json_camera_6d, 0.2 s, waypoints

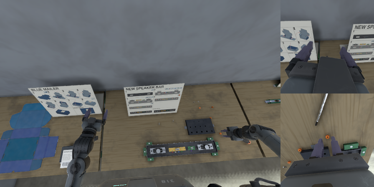R 693 330 831, 0 37 93, 7 93 -37, 28. L -266 113 638, 0 -65 76, 99 13 11, 94. Base. Head -4 68. Camera 945, 0 -38 -93
{"right": {"position": [0.693, 0.330, 0.831], "rotation": [0.998, -0.061, 0.027, 0.067, 0.925, -0.374], "gripper": 0.028}, "left": {"position": [-0.266, 0.113, 0.638], "rotation": [0.164, -0.747, -0.644, 0.986, 0.126, 0.106], "gripper": 0.094}, "base": [0.000, 0.000, 0.000], "head": [-0.070, 1.185]}

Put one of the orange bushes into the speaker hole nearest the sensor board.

{"right": {"position": [0.693, 0.337, 0.850], "rotation": [0.997, -0.068, 0.027, 0.073, 0.924, -0.374], "gripper": 0.028}, "left": {"position": [-0.267, 0.113, 0.638], "rotation": [0.164, -0.757, -0.633, 0.986, 0.125, 0.106], "gripper": 0.094}, "base": [-0.001, 0.000, 0.000], "head": [-0.069, 1.185]}
